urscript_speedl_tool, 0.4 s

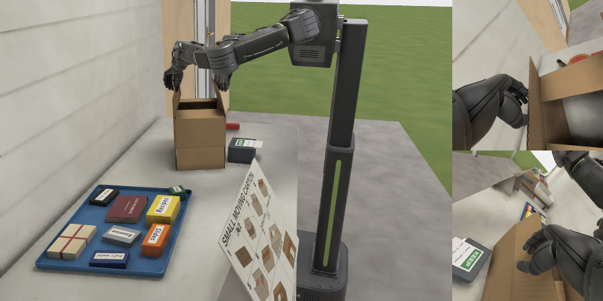R 5 435 1682, -2 100 -2, -32 -3 -95, 23, tips 13 22 105, 17 57 105, 4 57 105, -11 57 102, -14 55 90. L -201 436 1662, -1 100 1, 57 2 -82, 21, tips 1 -22 102, 18 -55 105, 3 -57 106, -10 -58 102, -23 -60 92. Base. Camera 746, 1 40 92, 100 -1 0

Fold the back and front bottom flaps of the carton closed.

speedl(in_tool([0.042, -0.038, -0.071, 0.00, 0.00, 0.00]), a=5) # right
rq_move(183) # right
set_thumb([0.000, 0.000, 0.000]) # right
set_index([0.000, 0.000, 0.000]) # right
set_middle([0.000, 0.000, 0.000]) # right
set_ring([0.002, -0.001, 0.000]) # right
set_little([-0.003, 0.014, -0.003]) # right
speedl(in_tool([-0.064, -0.010, -0.070, 0.00, 0.00, 0.00]), a=5) # left
rq_move(141) # left
set_thumb([0.011, -0.002, -0.001]) # left
set_index([0.000, -0.008, 0.000]) # left
set_middle([0.000, 0.000, 0.000]) # left
set_ring([0.000, 0.000, 0.000]) # left
set_little([0.000, 0.000, 0.000]) # left
set_base([0.000, 0.000, 0.000])
